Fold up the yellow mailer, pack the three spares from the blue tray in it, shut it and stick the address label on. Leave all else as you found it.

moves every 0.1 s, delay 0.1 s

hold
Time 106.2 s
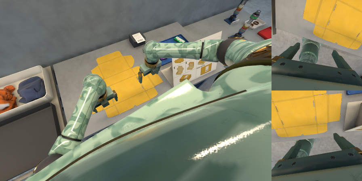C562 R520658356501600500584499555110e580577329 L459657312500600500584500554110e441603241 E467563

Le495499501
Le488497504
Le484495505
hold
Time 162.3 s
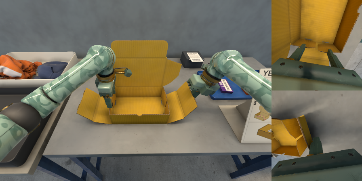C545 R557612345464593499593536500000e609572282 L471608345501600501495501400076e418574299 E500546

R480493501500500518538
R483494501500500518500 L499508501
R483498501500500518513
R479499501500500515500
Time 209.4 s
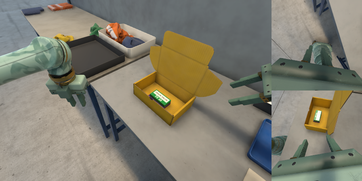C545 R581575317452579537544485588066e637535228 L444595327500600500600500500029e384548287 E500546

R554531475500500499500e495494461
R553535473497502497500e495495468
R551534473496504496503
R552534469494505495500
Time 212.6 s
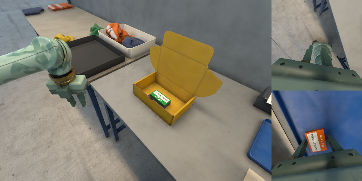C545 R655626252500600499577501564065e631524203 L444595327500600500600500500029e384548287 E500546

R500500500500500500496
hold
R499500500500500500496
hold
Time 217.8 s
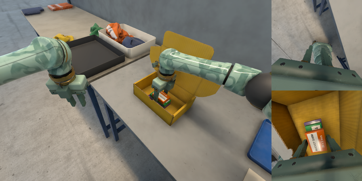C545 R531619357499600499577501564063e581553305 L444595327500600500600500500029e384548287 E500546

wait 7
R500499499
hold
R501499499
hold
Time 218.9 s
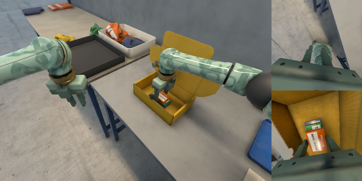C545 R531618357499600499577501564061e581553305 L444595327500600500600500500029e384548287 E500546

hold
R498476498
R495453495500500499500
R493446485
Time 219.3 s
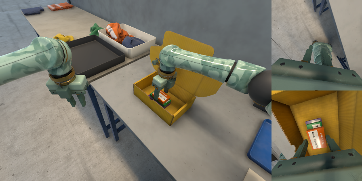C545 R531612356499600500577501564061e582551305 L444595327500600500600500500029e384548286 E500546

R493455472
R496474457
R499490446
R501498440
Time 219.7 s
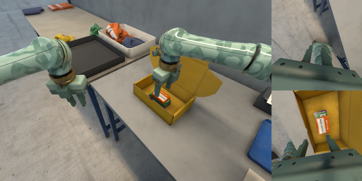C545 R528597340500600500577500564061e591539303 L444595327500600500600500500029e384548287 E500546

R501499443
R500499463
R500500485
hold
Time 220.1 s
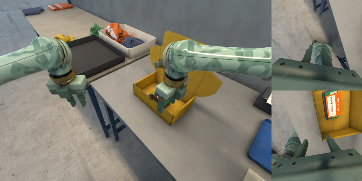C545 R529596325500600500577500564061e596537301 L444595327500600500600500500029e384548287 E500546

hold
hold
B501504494
B504510485
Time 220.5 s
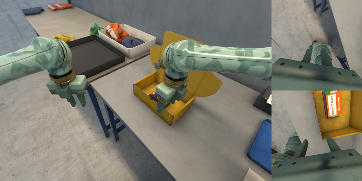C545 R529597325500600500577500564061e596538301 L443595327500600500600500500029e383548287 E500546

B507518473
B510525463
R499500500 B512531453
B515537444
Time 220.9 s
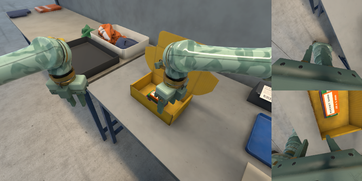C545 R529597325500600499577500564061e596538302 L444595327500600500600500500029e384548284 E500546

B518542436
B520547429
B521550425
B523552421
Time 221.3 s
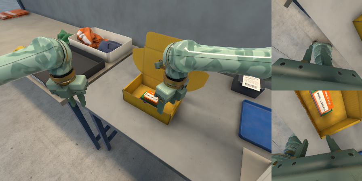C545 R529597325500600499577500564061e597538302 L444595327500600500600500500029e385548283 E500546

B524553418
B524553418
B523554418
B522552422
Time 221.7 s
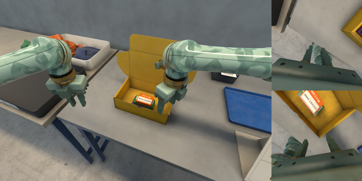C545 R529597325500600499577500564061e596538300 L444595327500600500600500500029e384548287 E500546

B521548426
B520545431
B517540438
B514536446
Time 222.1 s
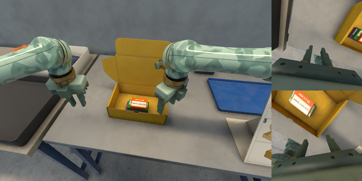C545 R529597325500600499577500564061e597538300 L444596327500600500600500500029e384548286 E500546

B512529456
B509523467
B506515477
B503508488
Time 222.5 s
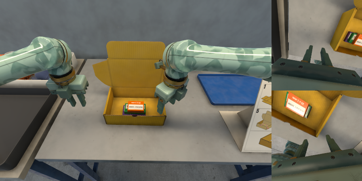C545 R529597324500600499577500564061e597538300 L444596327500600500600500500029e384548286 E500546

hold
hold
hold
hold
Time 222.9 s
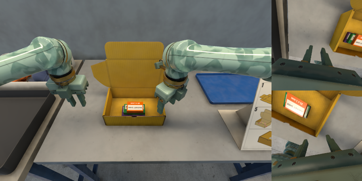C545 R529597325500600499577500564061e596538301 L444595327500600500600500500029e384548287 E500546

L502494496492492492500
L504488493484484484500
L505484493480480480500
L506484493479480480503
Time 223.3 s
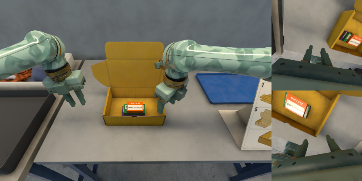C545 R529597325500600499577500564061e596538301 L445592325520597484597484520029e382547285 E500546

L506483494479480480500
L505483494480480480500
L505482495480480480500
L505482496480480481500
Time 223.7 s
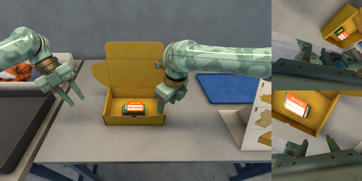C545 R529597325500600499577500564061e596538301 L447585323553579468579469553032e378548280 E500546

L504485497483484484500e493511488
L504487497487487487500e498527489
L504488497488489488500e506547490
L502492498491491491500e512551492
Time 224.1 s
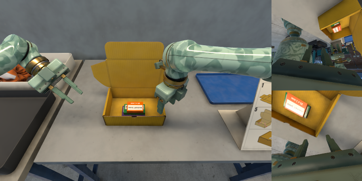C545 R529597325500600499577500564061e596538301 L449579322572560466561468573032e376553277 E500546

L500497499495495496500e514539496
Le514526500
Le514521503
Le514520503
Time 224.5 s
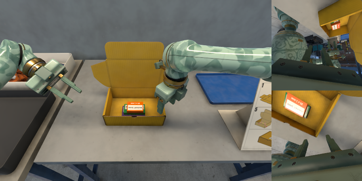C545 R529597325500600499577500564061e596538301 L449578322578554467554470579032e383572275 E500546

L500498499498498497500
L502492500491490490500
L503486500484484485503e501519482
L503481501481482482500e509529481
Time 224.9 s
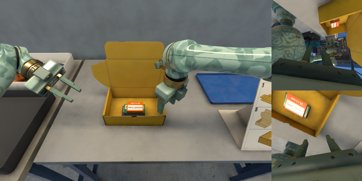C545 R529597325500600499577500564061e596537301 L449576322585544471544473586033e384576273 E500546

R500500500500502501484 L504478504480481480500e510529479
R501502503501511504500 L505478509479480480500e508525479
R501503505502520507481 L506479517481481481500e510520486
R501503506502524509500 L511481533486486486500e518511509
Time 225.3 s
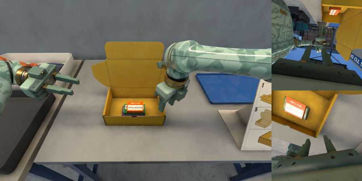C545 R529597326495600501585504552029e599539299 L452566326599508492509495599035e389589264 E500546

R501503508502525510484 L517483550491492491500e525499533
R502505508503525509500 L520486560496496496500e529487548
R501507507503524509487 L521488564e533477554
R501512507502522508500 L521488563e535468554
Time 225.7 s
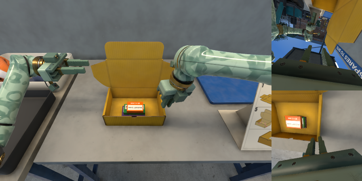C545 R529600329484598509597514519000e604542295 L459560349600499499501503600035e400585281 E500546

R501516505501518507500 L519489556e534464548
R501511503501510504500 L512493534
L505497512
hold
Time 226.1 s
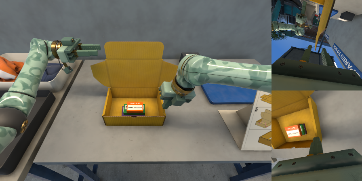C545 R529604331480597513598520502000e606545293 L464557364600500498502503600035e410574294 E500546

hold
hold
hold
L500500500
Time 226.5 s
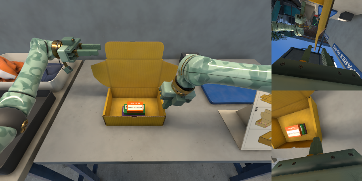C545 R530604331480597513598520502000e606545294 L464557364600500499501503600035e410575294 E500546

R500500500
hold
hold
hold
R500503498500501501500 L516499499
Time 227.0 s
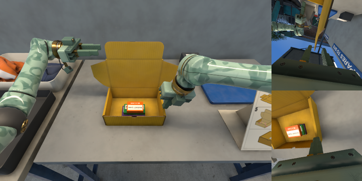C545 R530604331480597513598520502000e606545294 L464557364600500499501503600035e410575294 E500546

R499507498 L529499499501500499491
R500508499 L526500499
R500506500501500500500 L513499499500500500480
R499503499
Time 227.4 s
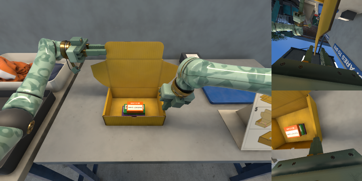C545 R529607331479597514598521502000e606547293 L473557364600499499501502600013e413577295 E500546

L500499500500500500490
L500500500
L500500499503500500500
R500502499 L500501493517500500500
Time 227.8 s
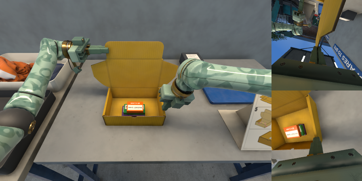C545 R529607331479597514598521502000e607547293 L473557364600500499501502600002e414577295 E500546

L500502488532500500500
L500504485539500500500
L500506486541500500500
L500508487542500499500e512518490
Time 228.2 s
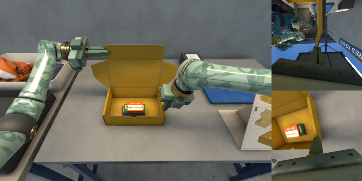C545 R529607331479597514598521502000e607547294 L473558360600500499501466594002e414581293 E500546

L500510488542500499500e515518491
L500512489542500500500e515516491
L500513491543500500500e515514492
L500514493543500500500e515512494
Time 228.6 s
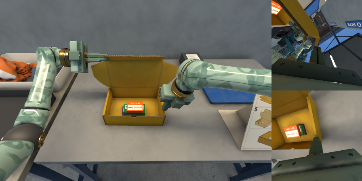C545 R529607331479597514598521502000e607547293 L473561355600500499500419559002e419588289 E500546

L500515495542500500500e516510495
L500515497542500500500e517508497
L500515499541500500500e517506498
L501515501542500500500e517504500
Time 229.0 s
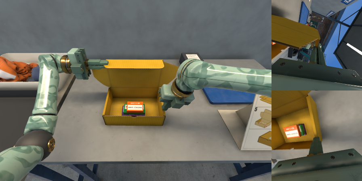C545 R529607331479597514598521502000e607547294 L473567353600499499499400495002e428593286 E500546

L501514503541500500500e516501501
L501513505541499500500e517498503
L500512507542499500500e517496505
L500510509541499500500
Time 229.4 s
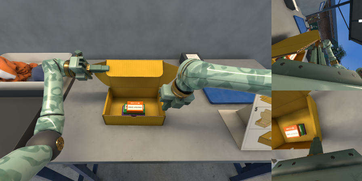C545 R529607331479597514598521502000e607547293 L473572354600500498499416446002e432593287 E500546

L500509509539499499500
L500505506525499499500
L500501502507499500500
L500497496485500500500
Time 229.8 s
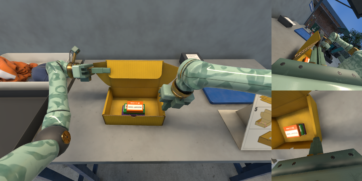C545 R529607331479597514598521502000e607547293 L473576357600500499499451413002e437591289 E500546

L500493491468501500512e491507493
L499489488458501500500e486507492
L497488490457501499506e483505493
L494489493461501499500e480502495
